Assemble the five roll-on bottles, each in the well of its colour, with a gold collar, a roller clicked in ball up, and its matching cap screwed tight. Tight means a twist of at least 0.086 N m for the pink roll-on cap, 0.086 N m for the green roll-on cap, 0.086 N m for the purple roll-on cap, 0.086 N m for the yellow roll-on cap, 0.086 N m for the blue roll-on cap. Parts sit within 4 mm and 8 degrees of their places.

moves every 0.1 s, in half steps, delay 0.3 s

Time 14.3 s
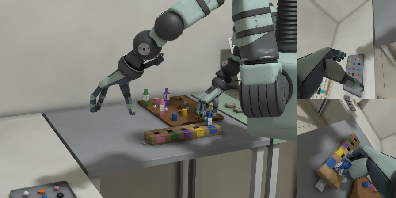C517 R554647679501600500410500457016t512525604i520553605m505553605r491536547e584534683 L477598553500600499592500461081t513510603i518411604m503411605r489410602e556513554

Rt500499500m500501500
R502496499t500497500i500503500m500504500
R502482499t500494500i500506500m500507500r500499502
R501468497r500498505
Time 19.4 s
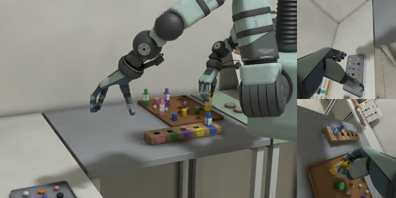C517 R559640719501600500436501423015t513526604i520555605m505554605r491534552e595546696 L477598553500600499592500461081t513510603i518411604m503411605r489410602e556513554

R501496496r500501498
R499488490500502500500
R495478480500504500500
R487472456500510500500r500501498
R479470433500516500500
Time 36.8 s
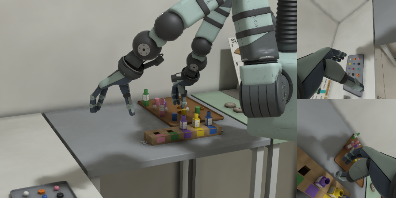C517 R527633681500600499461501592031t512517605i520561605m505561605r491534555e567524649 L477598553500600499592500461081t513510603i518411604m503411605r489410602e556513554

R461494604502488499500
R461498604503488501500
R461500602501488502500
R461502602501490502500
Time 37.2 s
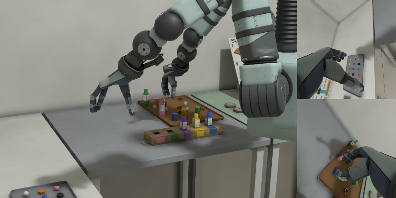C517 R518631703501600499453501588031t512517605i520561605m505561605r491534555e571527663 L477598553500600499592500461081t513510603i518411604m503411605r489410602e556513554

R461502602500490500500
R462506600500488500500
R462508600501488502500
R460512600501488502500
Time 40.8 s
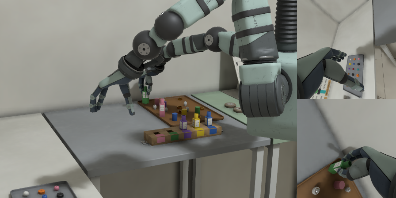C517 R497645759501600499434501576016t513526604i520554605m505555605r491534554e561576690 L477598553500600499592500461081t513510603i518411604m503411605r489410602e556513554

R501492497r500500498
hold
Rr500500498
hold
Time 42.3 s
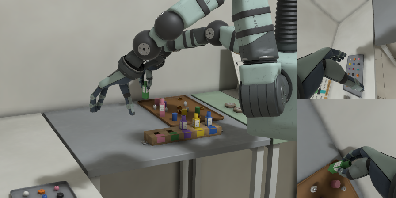C517 R497639758501600499435501576015t513526604i520553605m505555605r491536547e562569689 L477598553500600499592500461081t513510603i518411604m503411605r489410602e556513554

R532486388499514498500
R532492383499514498500
R532494383499514498500
R530496384500514500500
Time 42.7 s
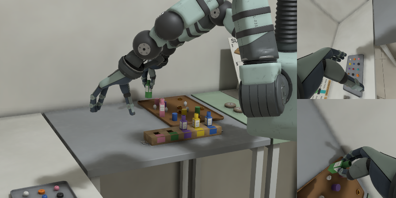C517 R501635742500600500440500580015t513526604i520553605m505555605r491536547e564550682 L477598553500600499592500461081t513510603i518411604m503411605r489410602e556513554

R531498386500516500500
R531500386497516499500
R531502386497514499500
R531504386499514498500
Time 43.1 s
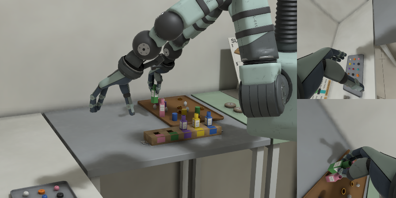C517 R507633718500600500449500586015t513526604i520553605m505555605r491536547e566536671 L477598553500600499592500461081t513510603i518411604m503411605r489410602e556513554

R531506386500514500500
R531508386500514500500
R530510390500514500500
R527516404499514498500t500512497
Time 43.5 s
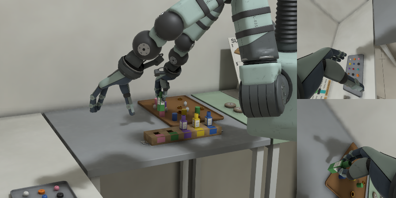C517 R513634694500600500458501591015t513526604i520553605m505555605r491536547e564530659 L477598553500600499592500461081t513510603i518411604m503411605r489410602e556513554

R522518421497510499500
R514520449498506501500
R509518471
R505510490500502500500
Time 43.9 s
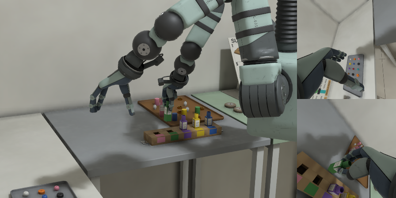C517 R519636671500600500468500595015t513526604i520553605m505555605r491536547e561528644 L477598553500600499592500461081t513510603i518411604m503411605r489410602e556513554

hold
hold
hold
hold
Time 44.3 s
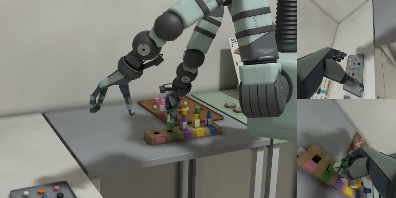C517 R520639664500600500471500596015t512526605i520553605m505554605r491536547e558530639 L477598553500600499592500461081t513510603i518411604m503411605r489410602e556513554

R501500502
hold
R501500502
hold
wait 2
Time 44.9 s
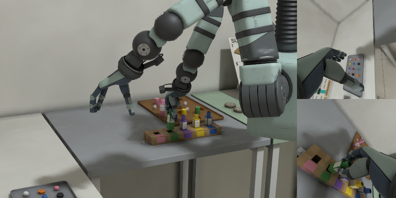C517 R520640664500600500471500596015t512526605i520553605m505554605r491536547e558530639 L477598553500600499592500461081t513510603i518411604m503411605r489410602e556513554

R503506501500504500500
R504512501500508500500
R504514501
R502512499
R502510499
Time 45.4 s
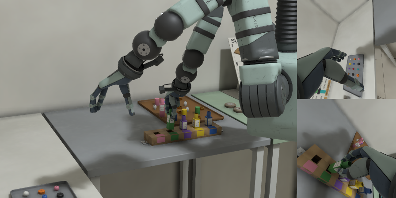C517 R520640664500600500472501596015t512526605i520553605m505554605r491536547e557531639 L477598553500600499592500461081t513510603i518411604m503411605r489410602e556513554

R502510499
hold
Rt502513496
hold
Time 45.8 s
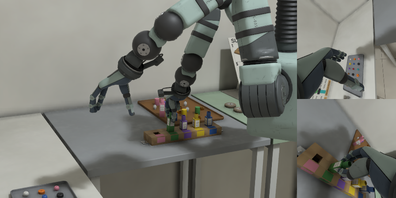C517 R520643664500600500474501597015t512526605i520553605m505554605r491536547e555533639 L477598553500600499592500461081t513510603i518411604m503411605r489410602e556513554

hold
R502506499
R499512498
R499514498
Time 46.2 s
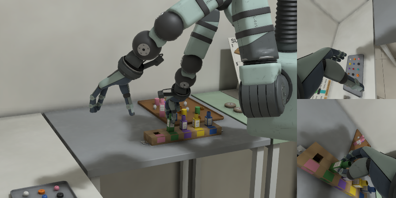C517 R520644664500600500474500597015t513526605i520553605m505554605r491536547e554534639 L477598553500600499592500461081t513510603i518411604m503411605r489410602e556513554

R499512498
R502510499
R502506499500502500500t501510498i499496499m500495498
Rt500503499i500499499m500498499
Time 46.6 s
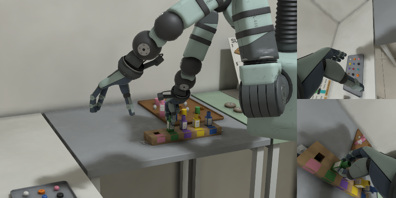C517 R520646664501600500474501597015t513526605i520553605m505554605r491536547e553535639 L477598553500600499592500461081t513510603i518411604m503411605r489410602e556513554

R502502499498504501500t500499500i500501500m500501500
hold
Ri500501500m500501500
Rt500499500i500501500m500502500
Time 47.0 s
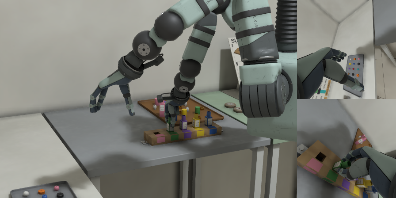C517 R520647664500600500475500597016t512525605i520553605m505554605r491536547e552537638 L477598553500600499592500461081t513510603i518411604m503411605r489410602e556513554

Rt500497500i500503500m500504500
R502486499t500492499i500507500m500507500r500499502
R503470501t500494499m500505500r500499504
R503454501t500496500r500499504
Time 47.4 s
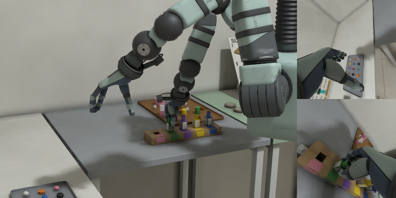C517 R520648664500600499476501597019t512524605i520554605m505556605r491536547e552537639 L477598553500600499592500461081t513510603i518411604m503411605r489410602e556513554

R503448503r500499505
R500452523500502500500r500499505
R497462547500504500500
R492472577500508500500
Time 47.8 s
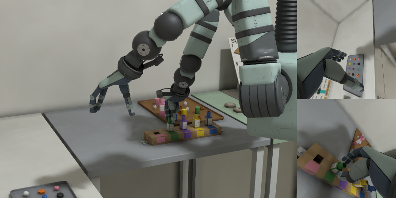C517 R520642664500600499476501597031t512517604i520561605m505562605r491535550e555533639 L477598553500600499592500461081t513510603i518411604m503411605r489410602e556513554

R489480599500508500500r500500501
R489488609500508500500
R491494611500510500500
R491500611502510499500
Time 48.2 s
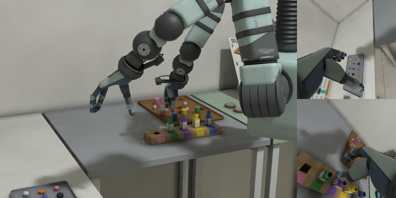C517 R519634673500600499479501598032t512517605i520561605m505562605r491534555e561528644 L477598553500600499592500461081t513510603i518411604m503411605r489410602e556513554

R490504607503510501500
R490508607501510502500
R490514601500508500500
R492518587500506500500
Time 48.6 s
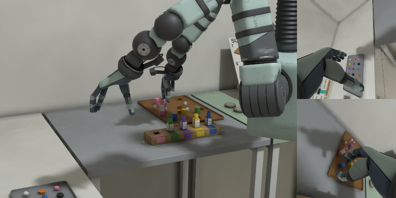C517 R516633696501600499486501599032t512517605i520561605m505562605r491534555e562531656 L477598553500600499592500461081t513510603i518411604m503411605r489410602e556513554

R493520566501506502500
R497518541
R500516519
hold
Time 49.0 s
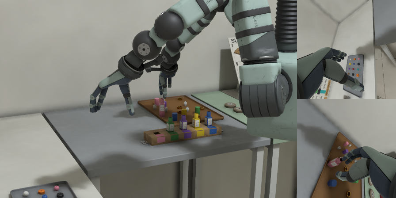C517 R514636717501600499492502600032t512517605i520561605m505562605r491534555e559539666 L477598553500600499592500461081t513510603i518411604m503411605r489410602e556513554

hold
R501498497
hold
hold
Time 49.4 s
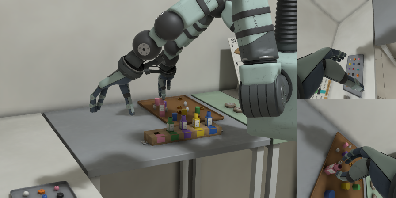C517 R514639723500600499494501600032t512517605i520561605m505562605r491534555e558543669 L477598553500600499592500461081t513510603i518411604m503411605r489410602e556513554

hold
R501500497
hold
R501498497
hold
R501498497
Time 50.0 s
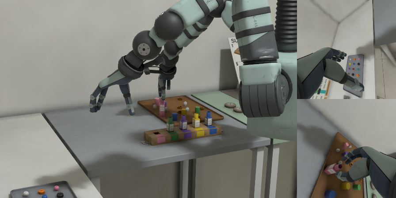C517 R514640723500600499494501600032t512517605i520561605m505562605r491534555e558543669 L477598553500600499592500461081t513510603i518411604m503411605r489410602e556513554

hold
R502504499
R502514499
R500526500500498500500
R500536500
R502534499
R501524497
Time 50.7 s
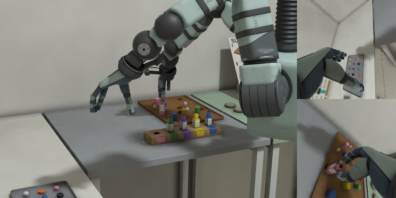C517 R514641723500600499494501600032t512517605i520561605m505562605r491534555e557544669 L477598553500600499592500461081t513510603i518411604m503411605r489410602e556513554

R501510497502502499500t500504500i500498501m500497501
R502502499502504499500t500506500i500496501m500496501
Rm500495500
Rt500505500i500493500m500494500
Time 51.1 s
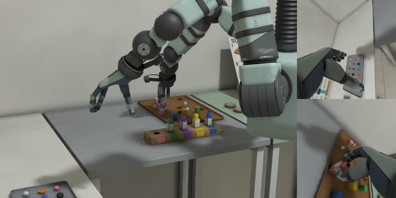C517 R513648723500600499493501600032t512517605i520561605m505562605r491534555e555548671 L477598553500600499592500461081t513510603i518411604m503411605r489410602e556513554

Rt500505500i500493500m500494500
Ri500493500m500495500
Rt500500499i499497500m500494500
R503496497t501506498i499496498m500497498
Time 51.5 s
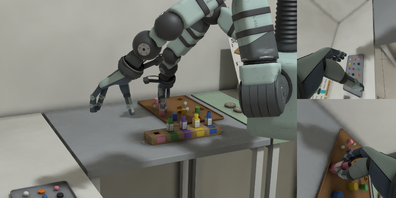C517 R513648723500600500495500600022t512523605i520557606m505557605r491534555e555549670 L477598553500600499592500461081t513510603i518411604m503411605r489410602e556513554

R503490497t501512497i499495498m500496498r500500498
R502482499t502518495i499493497m500495497
R502474499r500500497
R502464499m499494497
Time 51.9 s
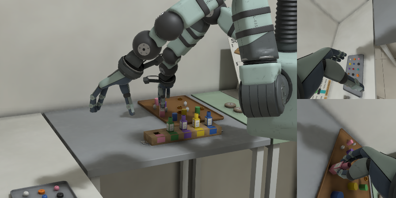C517 R513648723500600500495501600017t512522605i520552606m505552606r491534555e555549670 L477598553500600499592500461081t513510603i518411604m503411605r489410602e556513554

R501464497t502515495r500500498
R501472497m499493497r500500498
R502484499
R502492499i499492498r500500498
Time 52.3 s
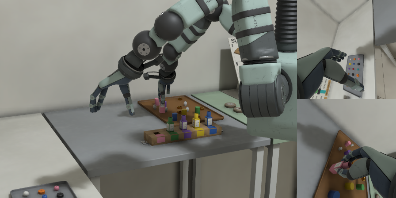C517 R513643723500600500495500600015t512525604i520553605m506553605r492534552e556546670 L477598553500600499592500461081t513510603i518411604m503411605r489410602e556513554

hold
Rt501514496r500501498
hold
R500494494
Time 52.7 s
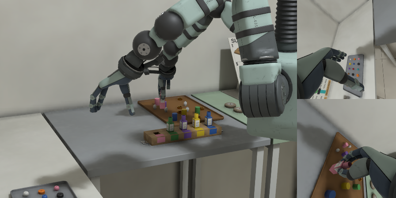C517 R513640723500600500495500600015t512525604i520553605m505553605r492534550e557543669 L477598553500600499592500461081t513510603i518411604m503411605r489410602e556513554

R499486485500498500500r500501498
R498482463500494500500
R496480432500490500500
R494482409500486500500
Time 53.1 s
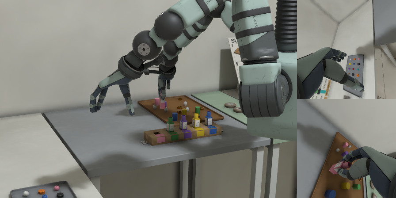C517 R513639723500600500495500600015t512525604i520553606m505553605r491535549e558543669 L477598553500600499592500461081t513510603i518411604m503411605r489410602e556513554

R492486397500484500500
R493492393500484500500
R492496391500482500500
R493500393500482500500
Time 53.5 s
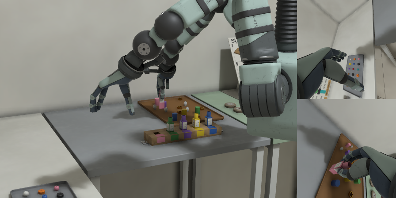C517 R512636710500600500488501599015t512525604i520553606m505553605r491535547e559537662 L477598553500600499592500461081t513510603i518411604m503411605r489410602e556513554

R491500393498484501500
R493504393498484501500
R494506396500484500500
R493510405500484500500
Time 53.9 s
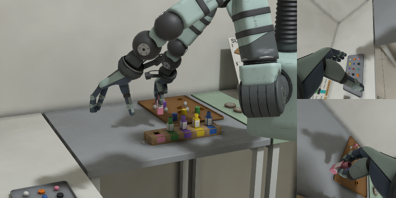C517 R510635688500600500475500597015t512525604i520553606m505553605r491535547e558533651 L477598553500600499592500461081t513510603i518411604m503411605r489410602e556513554

R494512420499486498500
R497514442500490500500
R499516466498494501500
R501512485
